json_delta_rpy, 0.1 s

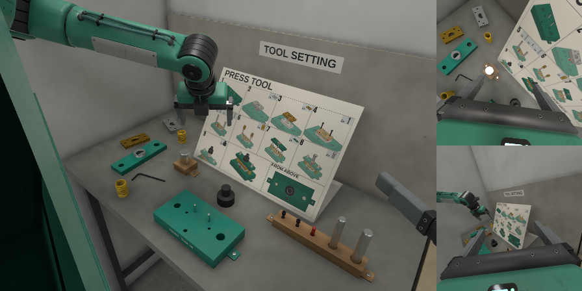R 526 -18 316, 39 92 -7, 92 -40 -5, 110. L 492 458 195, 28 32 -91, 78 -63 1, 110. Base. Camera 150 -91 555, 47 68 -56, 82 -57 0

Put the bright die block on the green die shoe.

{"left": {"position": {"x": 2.2, "y": 13.7, "z": 4.5}, "rotation": {"roll": 0.0, "pitch": 0.0, "yaw": 1.4}, "grip": 0.93}}
